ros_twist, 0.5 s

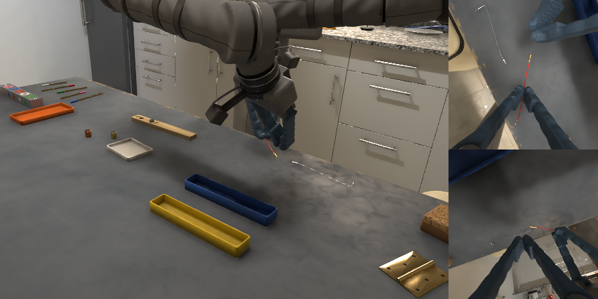R 475 90 83, -49 28 -83, -63 -76 12, 0. L 373 46 51, 16 9 -98, 46 -89 0, 0. Camera 1154 89 369, -90 -15 -42, -18 98 4

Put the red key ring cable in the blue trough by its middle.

right_twist: {linear: {x: 0.001, y: 0.002, z: 0.000}, angular: {x: 0.00, y: 0.00, z: 0.00}}
right_gripper: {position: 0.000}
left_twist: {linear: {x: 0.000, y: 0.000, z: 0.000}, angular: {x: 0.00, y: 0.00, z: 0.00}}
left_gripper: {position: 0.000}
